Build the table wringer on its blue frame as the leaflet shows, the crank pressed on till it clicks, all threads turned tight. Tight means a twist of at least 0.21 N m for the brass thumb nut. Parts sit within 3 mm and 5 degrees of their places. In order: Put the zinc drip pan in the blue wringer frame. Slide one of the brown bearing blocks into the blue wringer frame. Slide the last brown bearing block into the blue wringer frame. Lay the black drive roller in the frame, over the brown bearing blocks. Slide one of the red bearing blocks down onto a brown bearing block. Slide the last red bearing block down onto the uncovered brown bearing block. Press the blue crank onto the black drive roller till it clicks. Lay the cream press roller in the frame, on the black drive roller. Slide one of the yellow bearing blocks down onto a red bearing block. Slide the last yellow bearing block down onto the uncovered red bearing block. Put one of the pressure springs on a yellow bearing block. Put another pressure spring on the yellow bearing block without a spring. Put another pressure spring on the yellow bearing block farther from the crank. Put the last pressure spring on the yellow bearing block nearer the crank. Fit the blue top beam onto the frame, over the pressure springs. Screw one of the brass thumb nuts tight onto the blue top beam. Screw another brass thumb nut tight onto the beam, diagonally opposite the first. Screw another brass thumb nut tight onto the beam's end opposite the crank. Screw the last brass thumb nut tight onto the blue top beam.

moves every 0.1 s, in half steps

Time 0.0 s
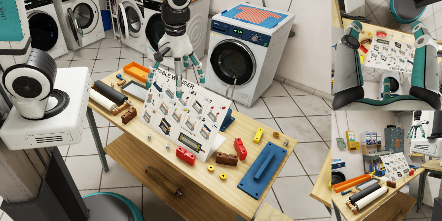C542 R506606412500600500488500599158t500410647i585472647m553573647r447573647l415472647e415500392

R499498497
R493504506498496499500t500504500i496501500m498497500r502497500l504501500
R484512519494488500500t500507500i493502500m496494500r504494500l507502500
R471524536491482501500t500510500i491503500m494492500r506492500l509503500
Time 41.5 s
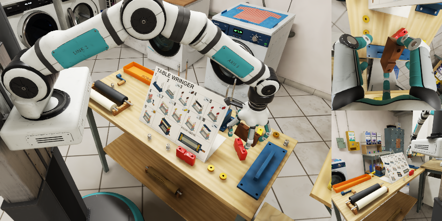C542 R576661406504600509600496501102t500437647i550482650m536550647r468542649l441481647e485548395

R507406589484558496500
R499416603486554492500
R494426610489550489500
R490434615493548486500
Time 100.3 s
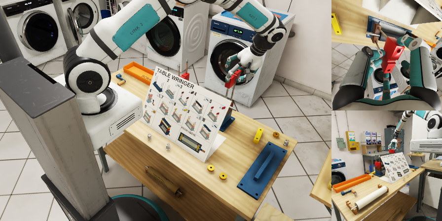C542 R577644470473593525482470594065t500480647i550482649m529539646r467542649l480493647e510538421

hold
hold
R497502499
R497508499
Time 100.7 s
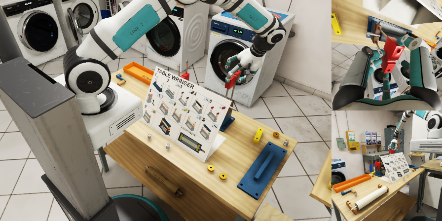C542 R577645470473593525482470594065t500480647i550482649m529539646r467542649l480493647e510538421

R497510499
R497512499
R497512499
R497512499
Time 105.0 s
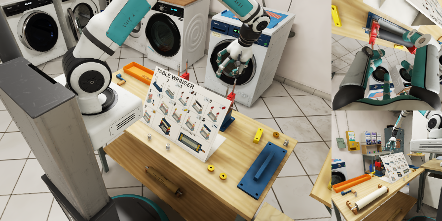C542 R569639475483596522472474593075t500480647i564479647m529539646r460555647l480493647e498525423

R402472569493498481500
R401484574493504486500
R402490576493508490500
R402494576492510493500
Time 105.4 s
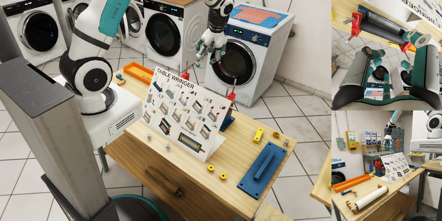C542 R546633492497599516470484594075t500480647i564479647m529539646r460555647l480493647e482516427

R402498576493510495500
R402502576495512494500
R400504572494512496500
R399504566492510497500
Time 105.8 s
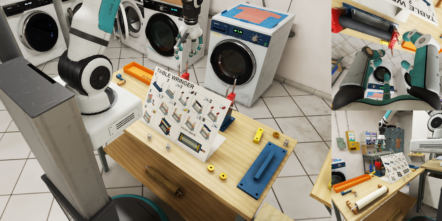C542 R524634509503599510477491597075t500480647i564479647m529539646r460555647l480493647e472515434

R402504560493506499500
R413506546492502502500
R427506528491500504500
R448504512494498505500
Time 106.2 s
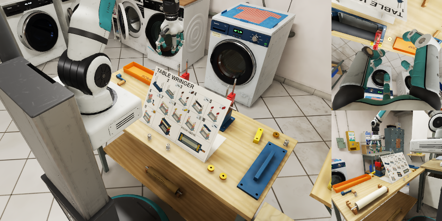C542 R505636520503600503480498598075t500480647i564479647m529539646r460555647l480493647e466517441

R465504502494496505500
R483502497
R494500496
R500496496501500502500
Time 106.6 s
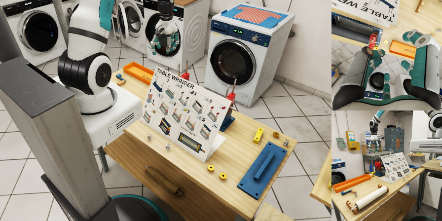C542 R500637520501600500478500598075t500480647i564479647m529539646r460555647l480493647e464517443

hold
R501498497
hold
hold
R502498495
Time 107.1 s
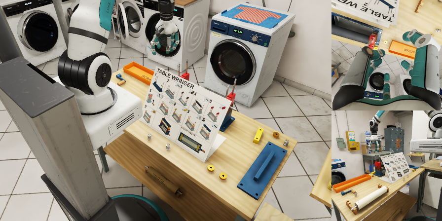C542 R500636520500600500478500598075t500480647i564479647m529539646r460555647l480493647e465517443

hold
hold
hold
hold
R501496497e498506496
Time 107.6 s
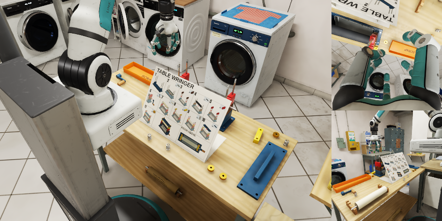C542 R500636520500600500478500598075t500480647i564479647m529539646r460555647l480493647e465517442

Re496514493
Re495518489
Re495522489
Re494526487
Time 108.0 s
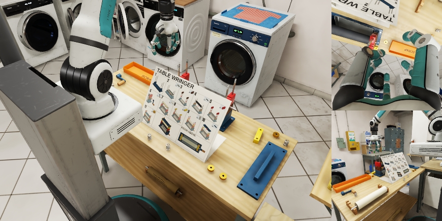C542 R500636520500600500478500598075t500480647i564479647m529539646r460555647l480493647e464521440

Re494528487
R500498496e494526487
Re495524489
Re496520493
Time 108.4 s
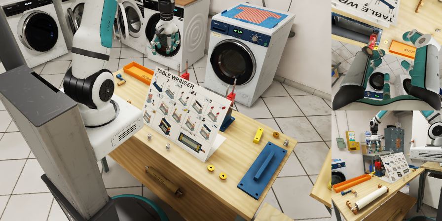C542 R500636520500600500478500598075t500480647i564479647m529539646r460555647l480493647e462526437

R501500497
hold
hold
hold
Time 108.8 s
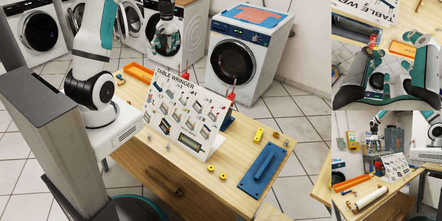C542 R500636520500600500478500598075t500480647i564479647m529539646r460555647l480493647e462527437

R487508504500510500500t500490500i482506501m493491500r511485500l489497500
R474520515500524500500t500483500i471509500r518476499l484495500
R457536526500538500500r516478499
R444548535502550499500
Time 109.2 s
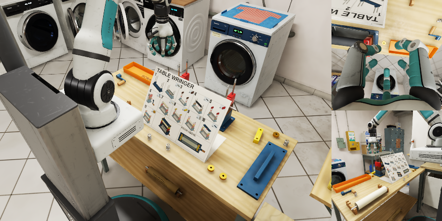C542 R493643525500600500500500600061t500464647i539487647m522531646r476533647l467489647e461529441

R431558546502562499500
R421566553501572502500
R416572555501578502500
R414572556502578499500
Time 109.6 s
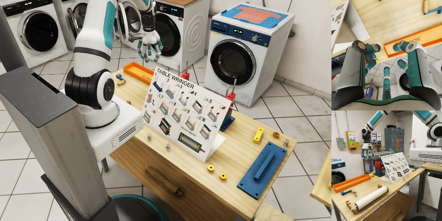C542 R476658537500600499551500586059t500463647i536488647m522531646r478530646l465488647e457537452

R411572555502578499500
R412572557503580501500
R414572556503580501500
R416572555503578501500
